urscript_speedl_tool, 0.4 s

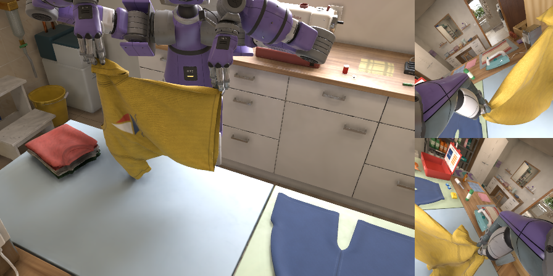R -287 403 866, 0 100 0, 17 0 -98, 0, tips 14 41 124, 22 50 125, 2 49 125, -13 47 121. L 26 488 879, 0 100 -1, 22 1 98, 0, tips 12 -49 122, 21 -45 124, 1 -52 126, -13 -47 122. Base. Camera 850, 0 61 79, 100 0 0

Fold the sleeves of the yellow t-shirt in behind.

speedl(in_tool([-0.006, -0.137, -0.108, 0.00, 0.01, -0.06]), a=5) # right
rq_move(255) # right
set_thumb([0.000, 0.000, 0.000]) # right
set_index([0.000, 0.000, 0.000]) # right
set_middle([0.000, 0.000, 0.000]) # right
set_ring([0.000, 0.000, 0.000]) # right
speedl(in_tool([0.038, 0.074, -0.130, 0.01, 0.00, 0.15]), a=5) # left
rq_move(255) # left
set_thumb([0.000, 0.000, 0.000]) # left
set_index([0.000, 0.000, 0.000]) # left
set_middle([0.000, 0.000, 0.000]) # left
set_ring([0.000, 0.000, 0.000]) # left
set_base([0.000, 0.000, 0.000])
